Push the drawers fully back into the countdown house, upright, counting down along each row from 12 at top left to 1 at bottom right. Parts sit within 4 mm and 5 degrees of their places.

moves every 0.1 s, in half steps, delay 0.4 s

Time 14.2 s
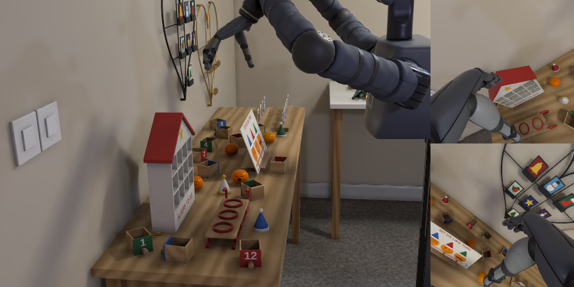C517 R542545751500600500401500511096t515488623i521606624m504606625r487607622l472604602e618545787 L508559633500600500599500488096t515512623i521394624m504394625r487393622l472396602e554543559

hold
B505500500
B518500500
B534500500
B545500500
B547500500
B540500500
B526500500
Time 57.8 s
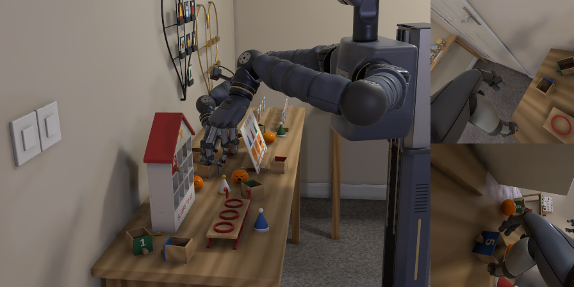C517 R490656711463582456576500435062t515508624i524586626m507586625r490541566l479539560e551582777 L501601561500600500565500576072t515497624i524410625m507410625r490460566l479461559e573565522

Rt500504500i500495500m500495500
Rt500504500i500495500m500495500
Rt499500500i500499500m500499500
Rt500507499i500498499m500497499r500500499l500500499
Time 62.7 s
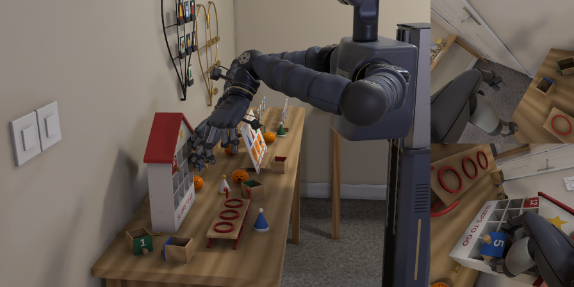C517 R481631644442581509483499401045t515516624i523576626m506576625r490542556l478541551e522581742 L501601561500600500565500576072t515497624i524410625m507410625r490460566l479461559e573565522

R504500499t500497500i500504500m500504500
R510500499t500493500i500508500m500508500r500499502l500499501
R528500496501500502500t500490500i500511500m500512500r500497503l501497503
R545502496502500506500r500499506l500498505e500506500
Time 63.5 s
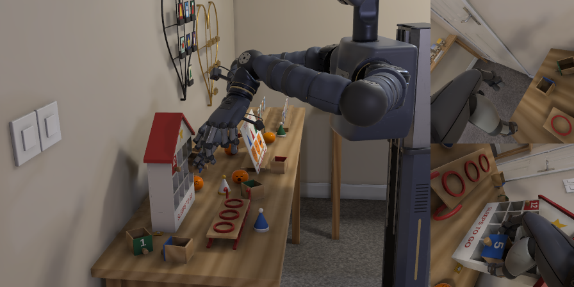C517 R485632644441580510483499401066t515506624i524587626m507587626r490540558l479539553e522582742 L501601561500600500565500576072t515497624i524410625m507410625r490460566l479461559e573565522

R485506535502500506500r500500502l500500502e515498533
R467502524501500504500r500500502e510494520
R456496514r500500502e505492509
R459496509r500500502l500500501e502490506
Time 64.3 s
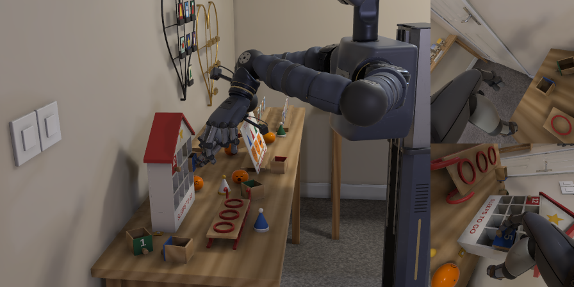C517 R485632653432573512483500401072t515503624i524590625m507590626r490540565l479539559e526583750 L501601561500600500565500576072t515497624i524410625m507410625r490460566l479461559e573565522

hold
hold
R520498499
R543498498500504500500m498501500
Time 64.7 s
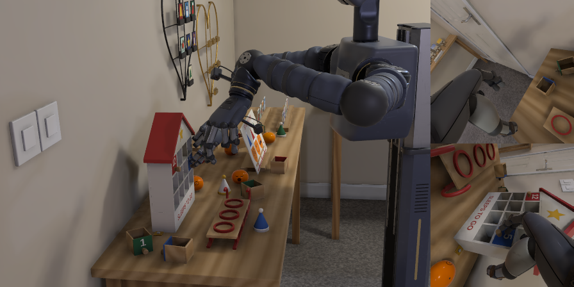C517 R482632653432573511484500401072t515503624i524590625m507590626r490540566l478539559e526582750 L501601561500600500565500576072t515497624i524410625m507410625r490460566l479461559e573565522

R547498520500512500500m500501500e507506510
R536498548499522498500e515500525
R523500560501530496500m501500500
R511502561502534493500
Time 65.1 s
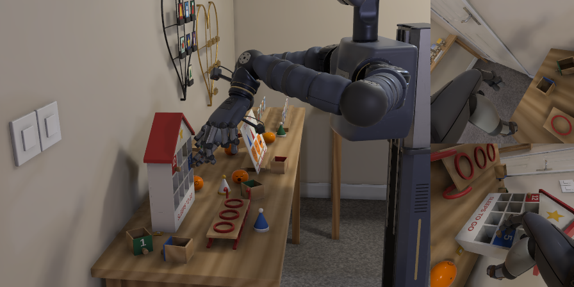C517 R483632653432573512483500401072t515503624i524590625m506590625r490540566l478539559e526583750 L501601561500600500565500576072t515497624i524410625m507410625r490460566l479461559e573565522

R506502565502536491500
R505500569502536491500
R502500574502534491500
R499502579501532489500
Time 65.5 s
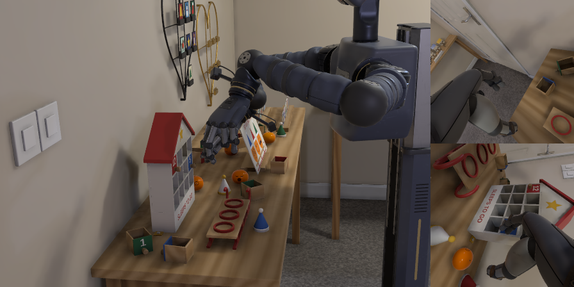C517 R491632662436574521469500405072t515503624i524590625m506591625r490540566l478539559e529584754 L501601561500600500565500576072t515497624i524410625m507410625r490460566l479461559e573565522

R494504585501534489500e530486540
R493504587502534491500e532482541
R489504588500532492500
R490506590498532492500
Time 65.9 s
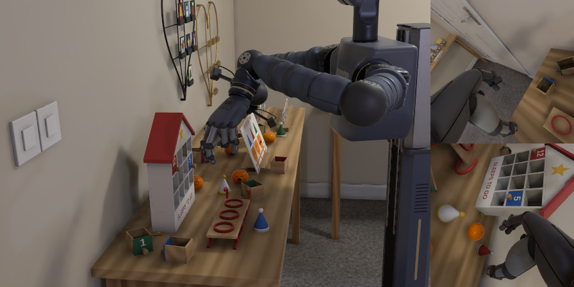C517 R493632678449577537445504416072t515503624i524590625m507591625r490540566l478539559e533584760 L501601561500600500565500576072t515497624i524410625m507410625r490460566l479461559e573565522

R488508592498532494500
R487508595499532496500
R484508594499532496500
R484508594499532498500
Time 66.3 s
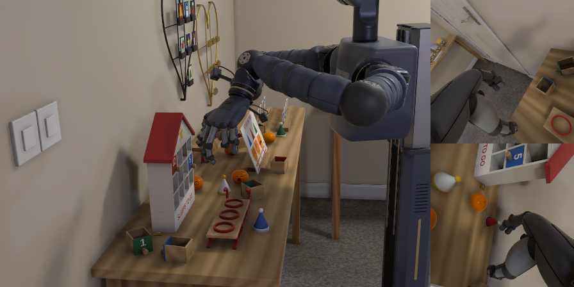C517 R491634700467581549425509435072t515503624i524590625m507591625r490540566l478539559e541581769 L501601561500600500565500576072t515497624i524410625m507410625r490460566l479461559e573565522

R486510591498534501500e539490527
R486512591499534502500
R485512589501534504500
R487514587502532506500
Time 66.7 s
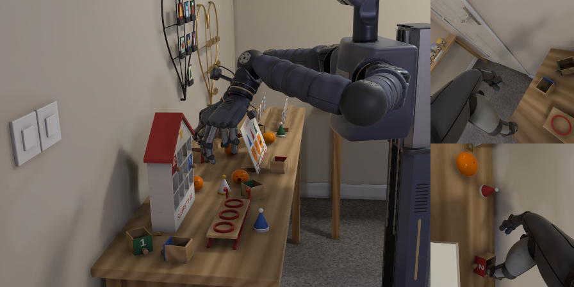C517 R489636720482583554412511455072t515503624i524590625m507591625r490540566l478539559e551580778 L501601561500600500565500576072t515497624i524410625m507410625r490460566l479461559e573565522

R486512585502532508500
R488514582502534508500
R490516577504536505500
R493516571504534505500
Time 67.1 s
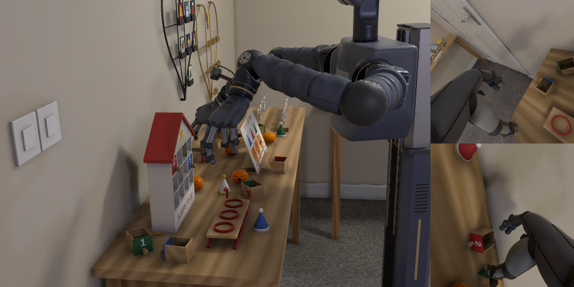C517 R486638740495583556403509479072t515503624i524590625m507591625r490540566l478539559e558579782 L501601561500600500565500576072t515497624i524410625m507410625r490460566l479461559e573565522

R495516564502534506500
R496516559502536506500e493502496
R498518554501536504500e486498494
R502520551501534502500e488506493
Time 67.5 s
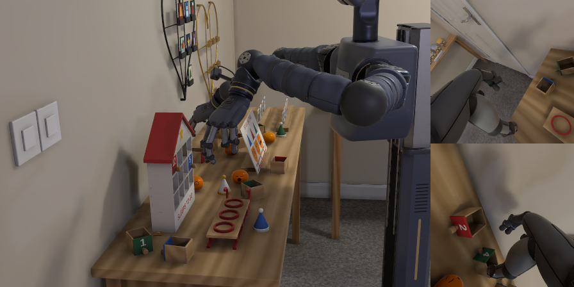C517 R484641756504582557400504501072t515503624i524590625m507591625r490540566l478539559e562580784 L501601561500600500565500576072t515497624i524410625m507410625r490460566l479461559e573565522

R504520545501524502500e497510497
R506522536500512500500e504506501
R505514519500504500500e502500501
hold
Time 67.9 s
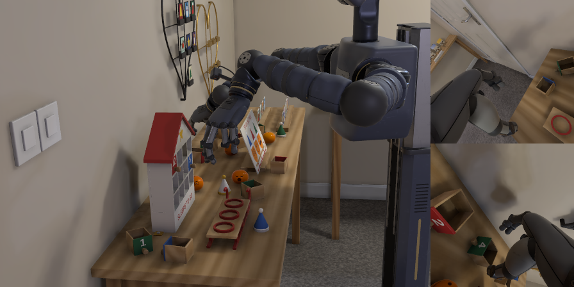C517 R484646771518582554405501531072t515503624i524590625m507591625r490540566l478539559e561581784 L501601561500600500565500576072t515497624i524410625m507410625r490460566l479461559e573565522

hold
hold
R500516500t500504500i500496500m500496500
R501534502t500505500i500495500m500495500
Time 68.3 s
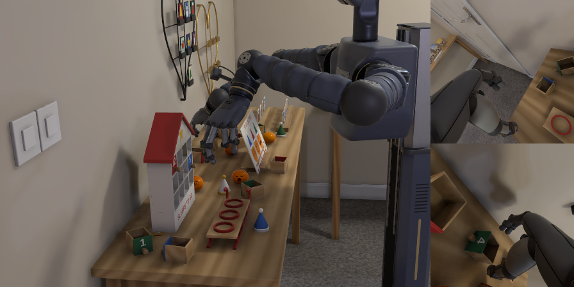C517 R485649777523582552408500540072t515503624i524590625m507591625r490540566l478539559e561582784 L501601561500600500565500576072t515497624i524410625m507410625r490460566l479461559e573565522

R501542502t500505500m500495500
R500540500t500505500i500495500m500495500
R499528498t500505500i500495500m500495500
R502518499i500495500m500495500
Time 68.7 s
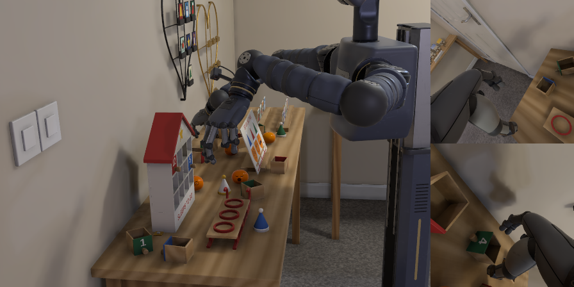C517 R485650777523582553408500539071t515504624i524589625m507590625r490540566l478539559e561582783 L501601561500600500565500576072t515497624i524410625m507410625r490460566l479461559e573565522

Rt500504500i500495500m500495500
R500504500t500504500i500495500m500495500
Rt500504500i500495500m500495500
Rt500504500i500495500m500495500
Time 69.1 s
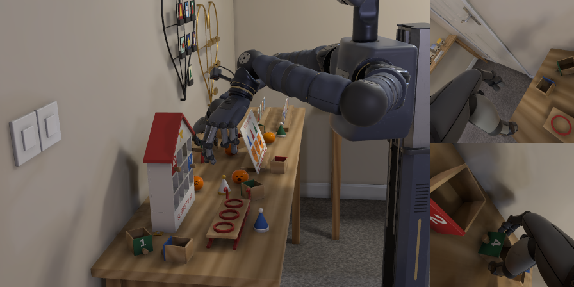C517 R485658777523582553408500539058t515510624i524583625m506583626r490540566l478539559e559585782 L501601561500600500565500576072t515497624i524410625m507410625r490460566l479461559e573565522

Rt500501500i500499500m500499500
Rt501507499i500498499m500497499r500500499
Rt501515498i499495499m500495498r500500497l501501498
Rt501519497i499492499m500492498l501501497
R502496499t501517498r500500497
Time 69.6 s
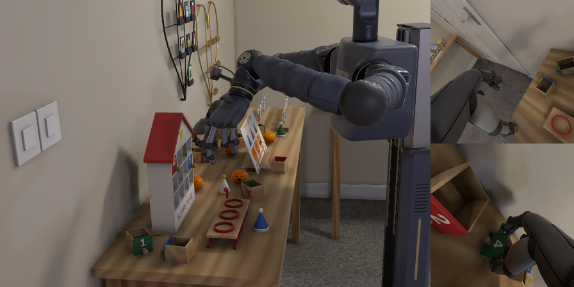C517 R485660777523582553408500539048t515514624i524576626m506577626r490540566l478539559e559585782 L501601561500600500565500576072t515497624i524410625m507410625r490460566l479461559e573565522

R503480495500498500500t501517498i499490499m499490498r500500497l501500498
R503460487500492500500t501517497r500500497l500500498
R505442467500480500500r500500497l500500498
R510430447499470498500t501518497r500500497l500500498
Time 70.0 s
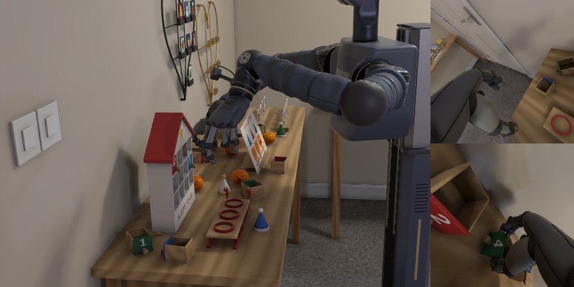C517 R485660777523582553408500539046t515516624i523577625m507577625r490540563l479539557e559585782 L501601561500600500565500576072t515497624i524410625m507410625r490460566l479461559e573565522

R514430432499466496500
R514438422498466494500r500501497l500501498
R513446413496468493500
R516454406496468493500e484484494
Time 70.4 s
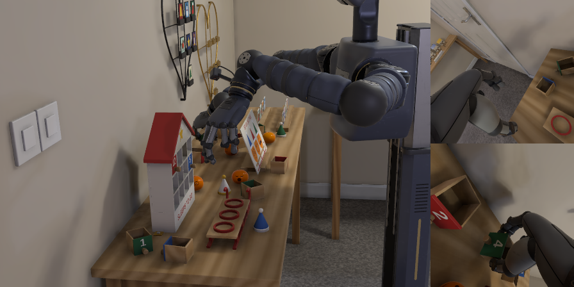C517 R486650772517582555404501529045t515516624i523576625m506576625r490540560l479539554e562583784 L501601561500600500565500576072t515497624i524410625m507410625r490460566l479461559e573565522

R514460401496468493500r499501499l500501499
R513464399496470493500
R515470396498472492500
R515476396498474492500t500518497r500502499l500501499
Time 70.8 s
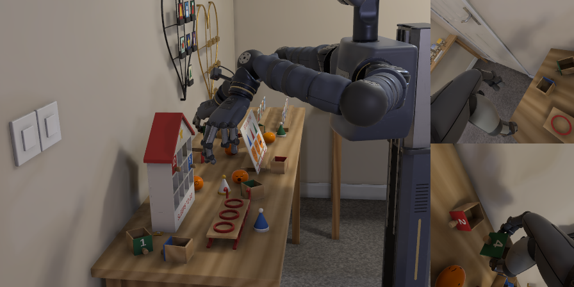C517 R489637754506583556400505504045t515516624i523576625m506576625r490541557l479540552e564579785 L501601561500600500565500576072t515497624i524410625m507410625r490460566l479461559e573565522

R514482392498474494500
R514486392499474496500e435496454
R511488391499474496500
R511492391499474496500
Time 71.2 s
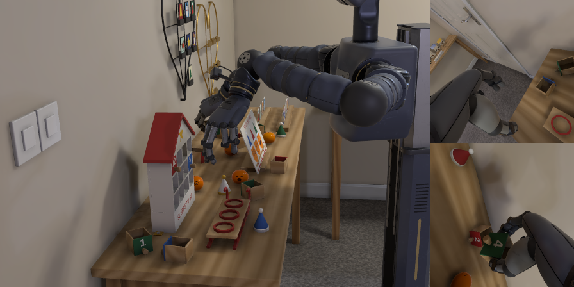C517 R492630732498583555402510481045t515516624i523576625m506576625r490542557l478541552e557578782 L501601561500600500565500576072t515497624i524410625m507410625r490460566l479461559e573565522

R513498390499474498500
R513502390502474499500
R511504391501474502500
R509506392501474502500e448506419
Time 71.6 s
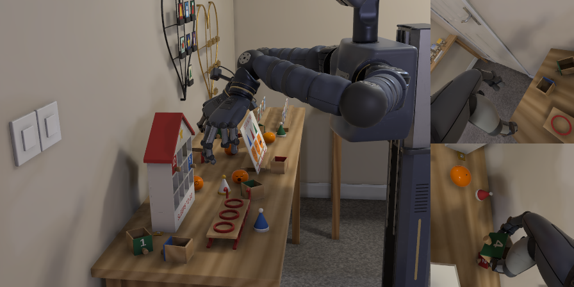C517 R494627708490584553408513462045t514516624i523576625m506576625r490543556l478542551e543578772 L501601561500600500565500576072t515497624i524410625m507410625r490460566l479461559e573565523

R509508392501474504500e453502420
R507512392500474506500e459506414
R507514392500474506500
R506516395500472508500
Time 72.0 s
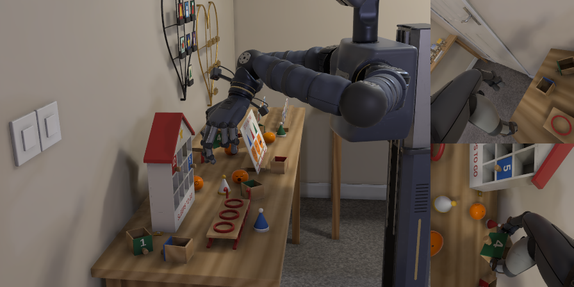C517 R497627684479583551418513445045t514516624i523576625m506576625r490543556l478542551e529580756 L501601561500600500565500576072t515497624i524410625m507410625r490460566l479461559e573565523

R504518395499472511500
R503520398499472511500e485512423
R501522398499470511500e490510426
R499522399497468511500e494510433
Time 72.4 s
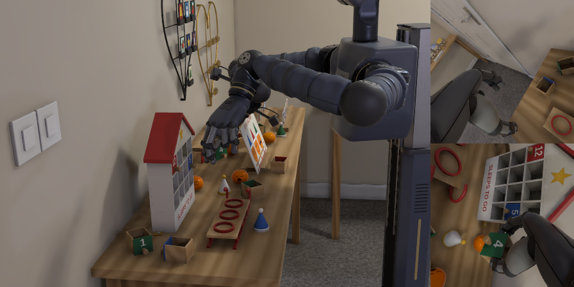C517 R498630660466582547430511430045t514516624i523576625m506576625r490543556l478542551e520582737 L501601561500600500565500576072t515497624i524410625m507410625r490460566l479461559e573565522

R496524402496468509500
R493526407496466509500
R488526410496464509500
R482524414496464507500e503508460
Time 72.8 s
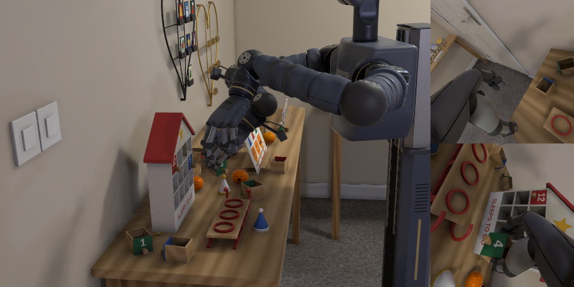C517 R498634639452579539444506418045t514516624i523576625m506576625r490543556l478542551e516584719 L501601561500600500565500576072t515497624i524410625m507410625r490460566l479461559e573565522

R470526415497470505500e504504455
R457524419499478502500
R449518444
R451510474498496501500e506514484
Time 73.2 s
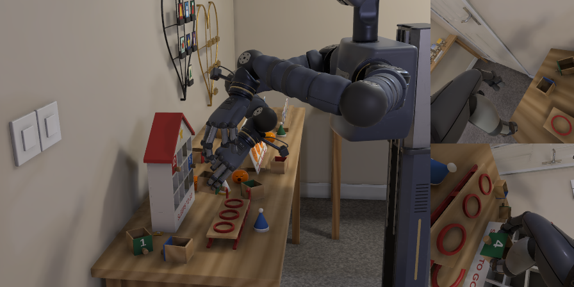C517 R495640615438575522469501405045t514516624i523576625m506576625r490543556l478542551e516588707 L501601561500600500565500576072t515497624i524410625m507410625r490460566l479461559e573565522

R469504494e504514499
hold
R499498502
hold
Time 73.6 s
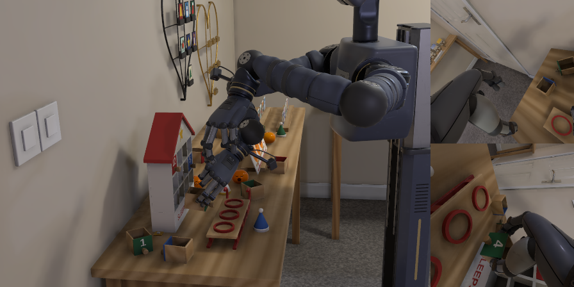C517 R486644600434574513481501402045t514516624i523576625m506576625r490543556l478542551e518589696 L501601561500600500565500576072t515497624i524410625m507410625r490460566l479461559e573565522

R498500501
R494502502500502500500
R488504503500504500500e504518499
R482506503e505524503
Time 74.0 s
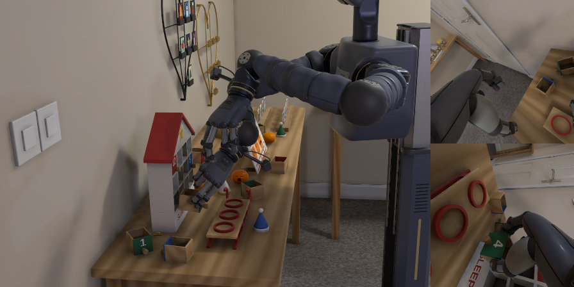C517 R483645600434574512482500402045t514516624i523576625m506576625r490543556l478542551e518591696 L501601561500600500565500576072t515497624i524410625m507410625r490460566l479461559e573565522

R476508504499500498500e504518505
R474500505497500490500
R475492507496500485500
R474488505496500487500
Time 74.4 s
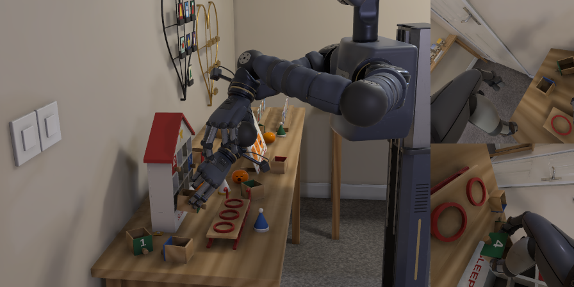C517 R482645600434574513480500402045t514516624i523576625m506576625r490543556l478542551e518592696 L501601561500600500565500576072t515497624i524410625m507410625r490460566l479461559e573565522

R476492504499500488500
R487496504
hold
R500498500
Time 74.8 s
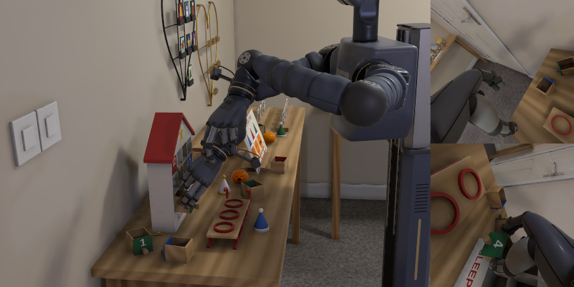C517 R476645601440579512481500402045t514516624i523576626m506576625r490543556l478542551e518593697 L501601561500600500565500576072t515497624i524410625m507410625r490460566l479461559e573565522

hold
Rt501514498i500493499m500493498
R498500501t500505500i500498500m500498500
Rt500499500i500501500m500501500
Rt500498500i500502500m500502500
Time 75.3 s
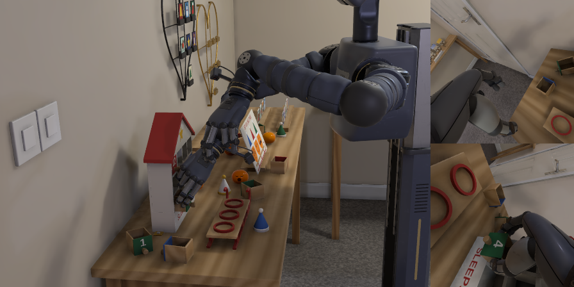C517 R474644601444582512480500402045t514516624i523576626m506576625r490543556l478542551e518592697 L501601561500600500565500576072t515497624i524410625m507410625r490460566l479461559e573565522

R502500501t500497500i500504500m500503500
R504500501t500496500i500504500m500504500
R510500499t500489500i500512500m500512500r500498503l500498503
R526500497499500504500t501491500l500499503
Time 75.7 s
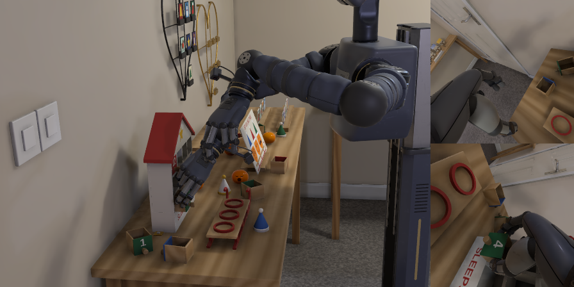C517 R474644601444582512480500402048t514514625i523577626m506577626r490543556l478542551e518592697 L501601561500600500565500576072t515497624i524410625m507410625r490460566l479461559e573565522

R543500496500500508500r500498507l501498506
R547502506503500510500r500499504l501499503
R540504516503500510500l501498504
R523506531503500512500r500500502l501499503
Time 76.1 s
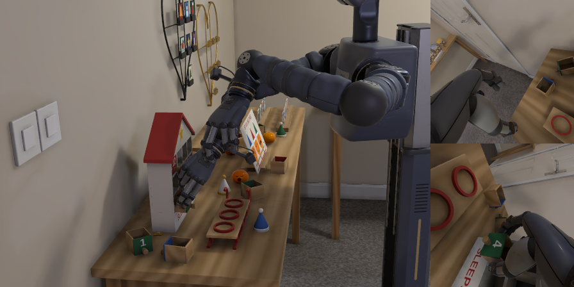C517 R475644601444582511480500402058t514509625i523582626m506582626r490543556l478542551e518592697 L501601561500600500565500576072t515497624i524410625m507410625r490460566l479461559e573565522

R505508540503500512500
R482506534r500500502e496494532
R467500524501500504500r500500502l500500501
R459496516r500500502
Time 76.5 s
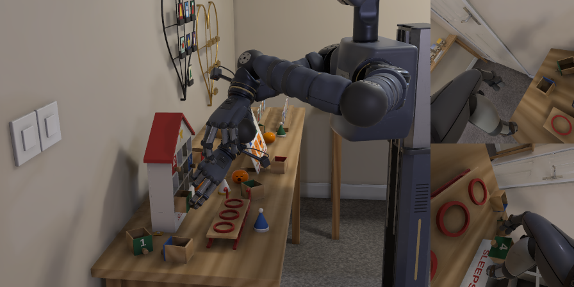C517 R484645603437577512481500402072t515503625i523590626m506590626r490541562l479539557e518594700 L501601561500600500565500576072t515497624i524410625m507410625r490460566l479461559e573565522

R459498509
R468498505
R480500503
hold
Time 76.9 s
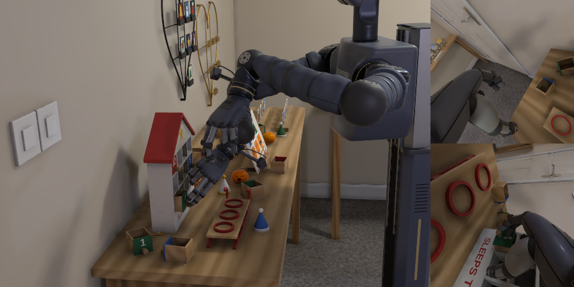C517 R480645610433573513481500402072t515503625i523590626m506590626r490541565l479539559e518594706 L501601561500600500565500576072t515497624i524410625m507410625r490460566l479461559e573565522

hold
Rm499501500
hold
R499500502
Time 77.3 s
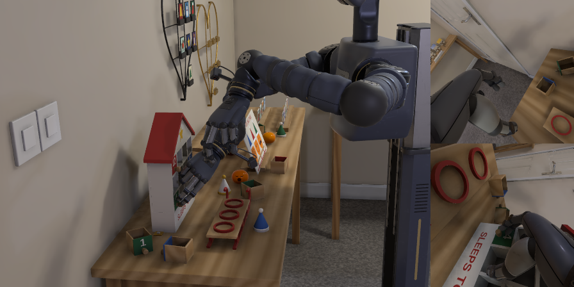C517 R474645611433573513481500402072t515503625i523590626m507590625r490541566l479539559e518593706 L501601561500600500565500576072t515497624i524410625m507410625r490460566l479461559e573565522

R520498499
R542494493500500500500
R541482497502486499500
R526466503503472497500e490460532
R513460511503466497500e488444541
R510462514505464495500
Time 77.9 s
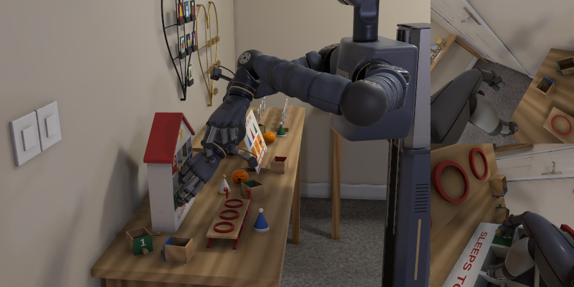C517 R475645611433573513481500402073t515503625i523590626m506591625r490541566l479539559e518593707 L501601561500600500565500576072t515497624i524410625m507410625r490460566l479461559e573565522

R511464516505464495500
R511464516505464496500
R512466520507464496500
R510468522507464496500
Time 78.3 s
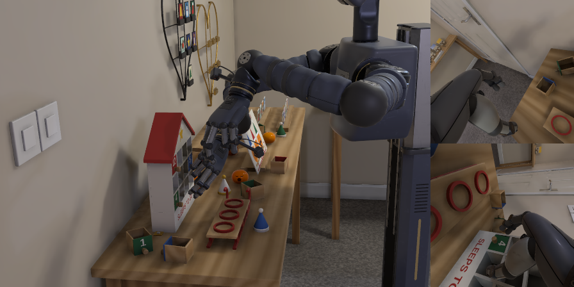C517 R482639611433574503498502400073t515503625i523590626m506591625r490541566l479539559e516587712 L501601561500600500565500576072t515497624i524410625m507410625r490460566l479461559e573565522

R511474524507464496500
R511480526508464498500
R512486530508466498500
R515492531508466498500
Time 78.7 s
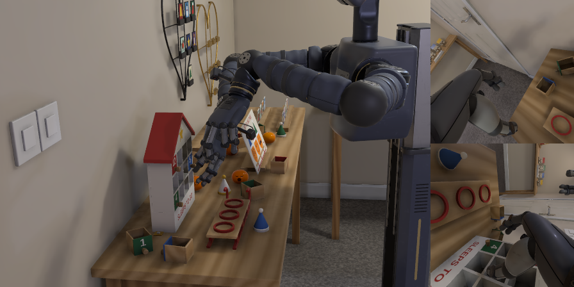C517 R484631614436576488526506404073t515503625i523590626m506591625r490541566l479539559e515573719 L501601561500600500565500576072t515497624i524410625m507410625r490460566l479461559e573565522

R517498533508464498500
R520504534508462500500e504532530
R520510536506462500500e506528528 Le500500500
R523514537504462501500
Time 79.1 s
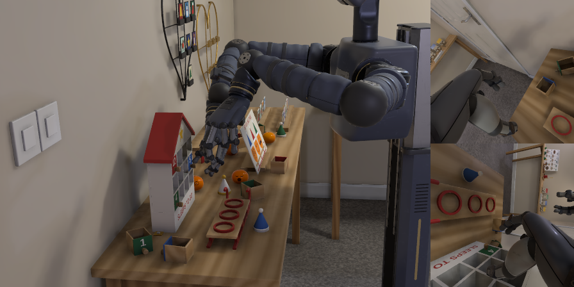C517 R487627619442578476550511414073t515503625i523590626m506591625r490541566l479539559e516564725 L501601561500600500565500576072t515497624i524410625m507410625r490460566l479461559e573565522

R523518539504462501500
R523518539502464501500
R526526541502464501500
R528528540502464501500
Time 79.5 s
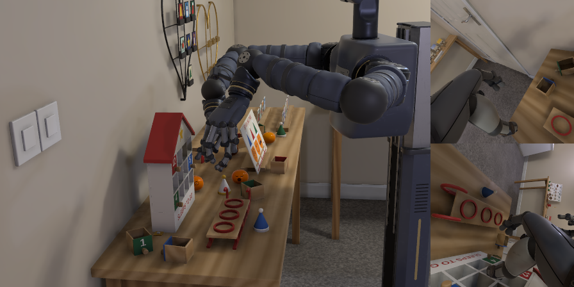C517 R491627626450580465571515432073t515503625i523590626m506591625r490541566l479539559e518570731 L501601561500600500565500576072t515497624i524410625m507410625r490460566l479461559e573564522

R528528540502464501500e510520520
R528528540502464501500e510516520
R530528540501462502500e509516518
R532528539500462500500e508518514
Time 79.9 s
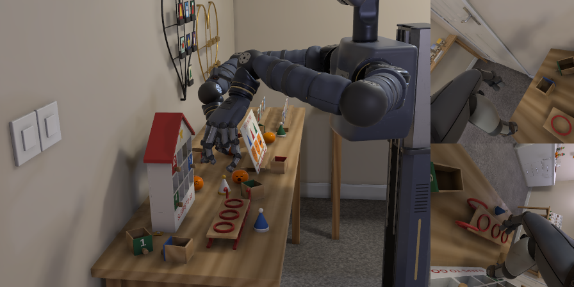C517 R497632634461580454587517454073t515503625i523590626m506591625r490541566l479539559e520578738 L501601561500600500565500576072t515497624i524410625m507410625r490460566l479461559e573565522

R531526537500464500500e508514512
R530524535500464500500
R530520533500464500500
R529518531500464500500
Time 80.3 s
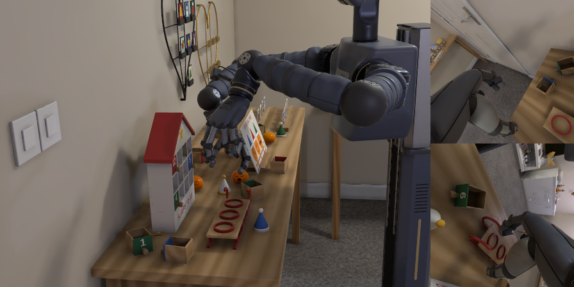C517 R503637642472580447596518477073t515503625i523590626m506591625r490541566l479539559e522582742 L501601561500600500565500576072t515497624i524410625m507410625r490460566l479461559e573565522

R528516527501464502500
R527514524501464502500
R525512522502464501500e495498491
R520512519502464501500e492492486
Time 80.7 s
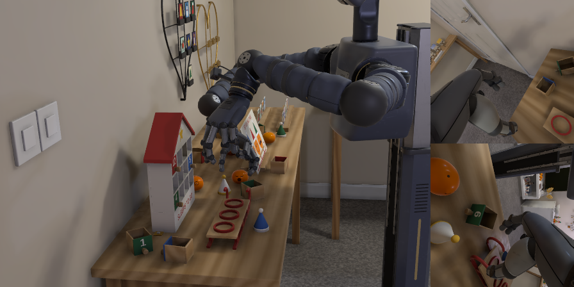C517 R512643650490580440598519507073t515503625i523590626m506591625r490541566l479539559e523585744 L501601561500600500565500576072t515497624i524410625m507410625r490460566l479461559e573565522

R516514512501470502500e494500487
R513518509501480502500
R507512504501490502500
hold
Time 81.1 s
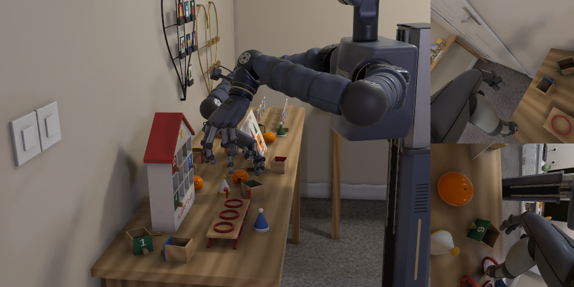C517 R518646656505580440592520534073t515503625i523590626m506591625r490541566l479539559e523586744 L501601561500600500565500576072t515497624i524410625m507410625r490460566l479461559e573565522

hold
R500516500t500504500i500497500m500496500
R500534500i500496500m500495500
R500542500t500504500
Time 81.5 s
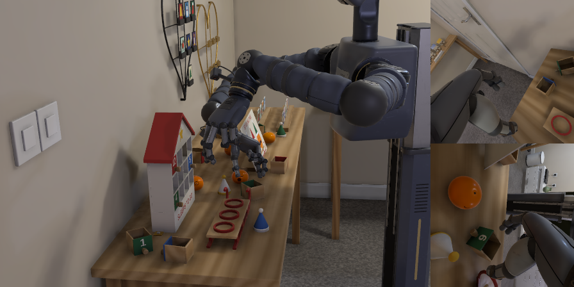C517 R521649658514580442585521549073t515503625i523590626m506591625r490541566l479539559e523587742 L501601561500600500565500576072t515497624i524410625m507410625r490460566l479461559e573565522

R500540500t500504500i500496500m500495500
R500530500t500504500i500496500m500495500
R501518502t500504500i500496500m500495500
R498508501t500504500i500496500m500495500
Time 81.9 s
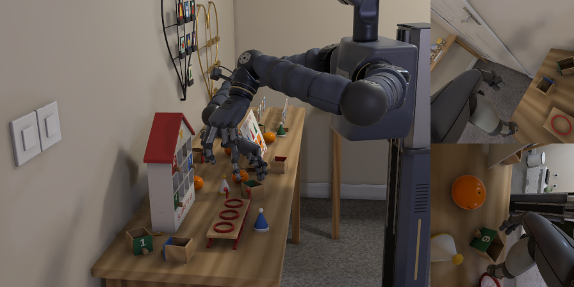C517 R521653658514580442585521549068t515505625i523588626m506588625r490541566l479539559e523589741 L501601561500600500565500576072t515497624i524410625m507410625r490460566l479461559e573565522

Rt500504500i500495500m500495500
R500500500t500504500m500495500
Rt500504500i500495500m500495500
Rt500499500i500495500m500495500
